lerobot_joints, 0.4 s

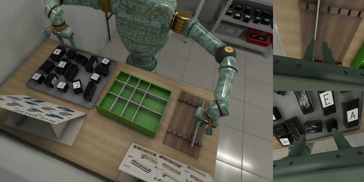R joints 100 76 -70 120 -130 132 -3, 421 -358 181, 1 0 -100, 0 -100 0, 70. L joints 111 60 -105 64 -115 103 -38, 565 514 92, -1 0 -100, -15 -99 0, 20. Torso joints 228. Base. Camera 937 265 880, -47 -15 -87, -37 93 4
{"right_j1.pos": 100.4, "right_j2.pos": 75.6, "right_j3.pos": -70.4, "right_j4.pos": 120.3, "right_j5.pos": -130.5, "right_j6.pos": 132.4, "right_j7.pos": -3.0, "right_grip.pos": 64, "left_j1.pos": 111.2, "left_j2.pos": 60.5, "left_j3.pos": -104.8, "left_j4.pos": 64.4, "left_j5.pos": -115.4, "left_j6.pos": 103.0, "left_j7.pos": -37.8, "left_grip.pos": 18, "t1.pos": 227.8, "forward.pos": 0.0, "left.pos": 0.0, "turn_left.pos": 0.0}

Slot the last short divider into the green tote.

{"right_j1.pos": 100.4, "right_j2.pos": 75.5, "right_j3.pos": -70.4, "right_j4.pos": 120.3, "right_j5.pos": -130.5, "right_j6.pos": 132.4, "right_j7.pos": -3.1, "right_grip.pos": 64, "left_j1.pos": 110.9, "left_j2.pos": 59.8, "left_j3.pos": -104.8, "left_j4.pos": 61.5, "left_j5.pos": -115.7, "left_j6.pos": 103.5, "left_j7.pos": -34.8, "left_grip.pos": 18, "t1.pos": 227.8, "forward.pos": 0.0, "left.pos": 0.0, "turn_left.pos": 0.0}
